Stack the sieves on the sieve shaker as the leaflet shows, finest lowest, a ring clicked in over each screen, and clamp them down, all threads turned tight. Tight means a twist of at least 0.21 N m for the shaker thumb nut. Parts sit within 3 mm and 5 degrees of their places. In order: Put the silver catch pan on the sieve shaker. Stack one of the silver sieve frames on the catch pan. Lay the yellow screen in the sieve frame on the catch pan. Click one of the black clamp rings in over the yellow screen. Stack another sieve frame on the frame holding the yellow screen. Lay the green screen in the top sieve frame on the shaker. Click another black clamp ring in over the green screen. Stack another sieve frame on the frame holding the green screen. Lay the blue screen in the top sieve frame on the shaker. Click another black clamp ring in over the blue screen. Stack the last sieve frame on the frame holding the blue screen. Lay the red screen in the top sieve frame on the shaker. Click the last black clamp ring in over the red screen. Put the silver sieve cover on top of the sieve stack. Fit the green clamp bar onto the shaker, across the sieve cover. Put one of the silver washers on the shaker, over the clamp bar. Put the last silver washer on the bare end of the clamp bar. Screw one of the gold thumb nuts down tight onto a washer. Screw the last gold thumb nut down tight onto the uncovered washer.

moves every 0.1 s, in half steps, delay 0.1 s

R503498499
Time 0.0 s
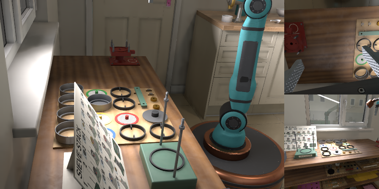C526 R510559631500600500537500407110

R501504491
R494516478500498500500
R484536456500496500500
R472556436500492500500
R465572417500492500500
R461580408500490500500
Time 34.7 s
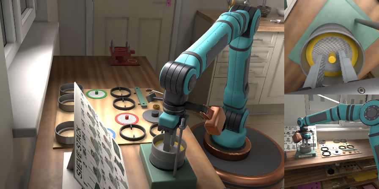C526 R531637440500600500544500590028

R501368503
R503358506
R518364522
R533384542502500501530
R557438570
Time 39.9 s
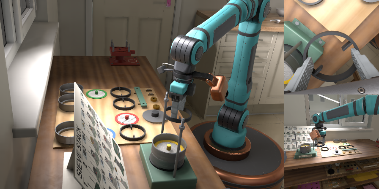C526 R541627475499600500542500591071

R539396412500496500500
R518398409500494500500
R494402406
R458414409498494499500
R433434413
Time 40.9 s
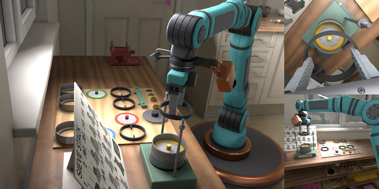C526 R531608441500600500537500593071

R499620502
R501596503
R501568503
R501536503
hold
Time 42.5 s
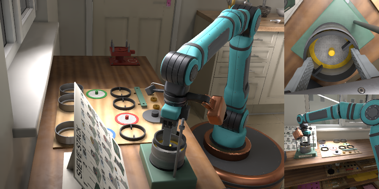C526 R531632440500600500536500593071

R502536501
R502530501
R501526503
R502522504
R501524503
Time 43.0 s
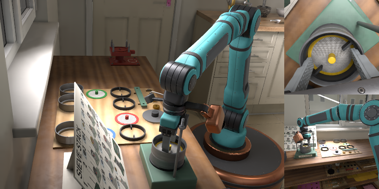C526 R531639440500600500536500593071

R501522503
R501516503
R501508503
R501500503
R501492503
hold
R502490504
hold
R502492504
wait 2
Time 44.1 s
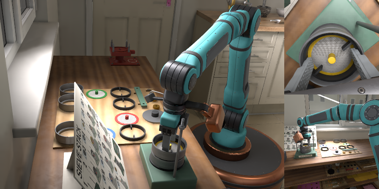C526 R531638440500600500536500593071

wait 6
R501498503
R501500503
R501502503
hold
hold
R502498501500500500490
R502498501500500500490
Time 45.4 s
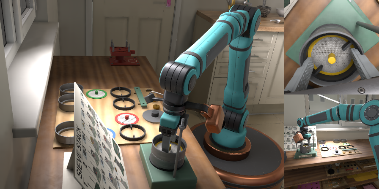C526 R531639440500600500536500593071

R502498501500500500493
R501496503499500502497
hold
hold
hold
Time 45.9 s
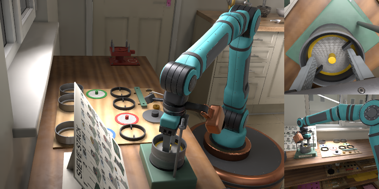C526 R531639440500600500536500593058

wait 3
R501478503
R501454503
R501418503
R501390503
R502366501
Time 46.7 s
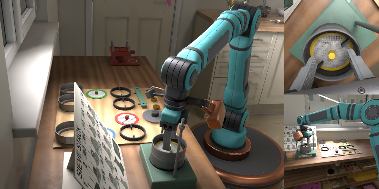C526 R531633440499600500536500593058

R501356503
R494354510500502500500
R484360523500506500500
R462382550500516500500
R440412576500524500540
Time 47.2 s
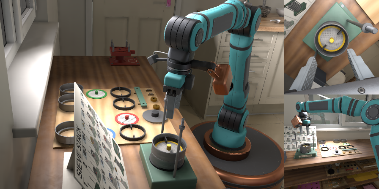C526 R530605441499600500537500593058

R418452598500530500540
R409484609500532500540
R407512610500528500527
R405528609500524500500
R403542604500516500500
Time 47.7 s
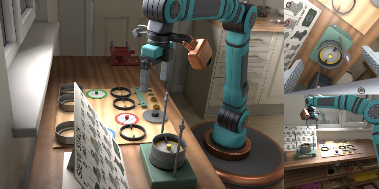C526 R514595460500600500555500584110

R404554599502510501500
R406560596502506501500
R408564592
R406566591
R406566591500502500500
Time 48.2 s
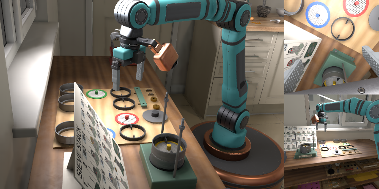C526 R494606480500600500561500579110

R405568593
R407566594
R408566592501502503500
R409566590501504503500
R408566588
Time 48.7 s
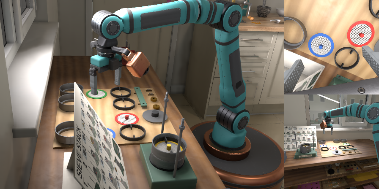C526 R474620499501600500562500578110

R408562588
R412560585500502500500
R414556582
R418552578502502501500
R421550572502502501500
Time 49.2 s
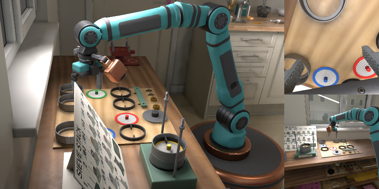C526 R455634517500600499564500577110

R425548570
R430544566
R441536554499502502500
R455526541
R474514524
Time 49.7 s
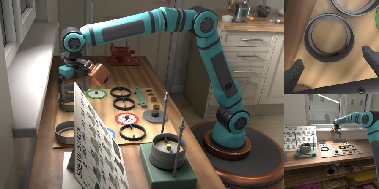C526 R439644531500600500564500577110

hold
hold
hold
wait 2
R504498498
hold
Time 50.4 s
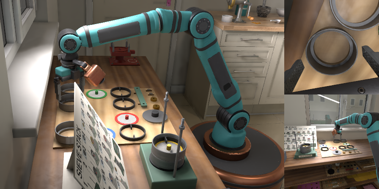C526 R436646534500600500565501576110

hold
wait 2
R504508498
R504518498
R504532498
R503538499
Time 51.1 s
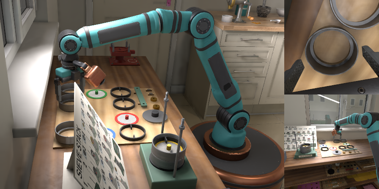C526 R436648534500600500565501576110

R503536499
R503530499
R503518499
hold
hold
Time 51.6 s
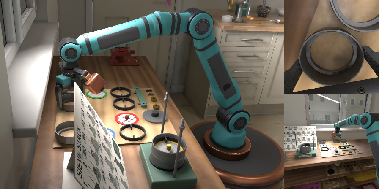C526 R436655533500600500565500576110

R502496501
R502496501500500500487
hold
hold
hold
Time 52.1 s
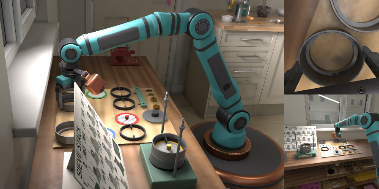C526 R436655533500600500565501576105

R502490501
R502478501
R502458501500500500490
R502440501
R502434501
R503442499
